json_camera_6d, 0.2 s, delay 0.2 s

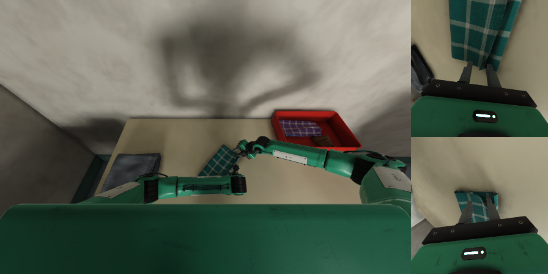R 198 97 884, -41 27 87, 69 72 10, 33. L 52 259 773, -41 28 87, 69 72 9, 34. Base. Head 0 54. Camera 817, 0 -58 -82
{"right": {"position": [0.198, 0.097, 0.884], "rotation": [0.595, -0.644, 0.481, 0.691, 0.716, 0.104], "gripper": 0.033}, "left": {"position": [0.052, 0.259, 0.773], "rotation": [0.598, -0.638, 0.485, 0.690, 0.717, 0.093], "gripper": 0.034}, "base": [0.000, 0.000, 0.000], "head": [0.001, 0.951]}

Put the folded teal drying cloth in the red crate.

{"right": {"position": [0.207, 0.101, 0.878], "rotation": [0.597, -0.647, 0.474, 0.726, 0.687, 0.023], "gripper": 0.054}, "left": {"position": [0.060, 0.263, 0.768], "rotation": [0.600, -0.640, 0.481, 0.723, 0.691, 0.017], "gripper": 0.054}, "base": [0.000, 0.000, 0.000], "head": [-0.002, 0.952]}
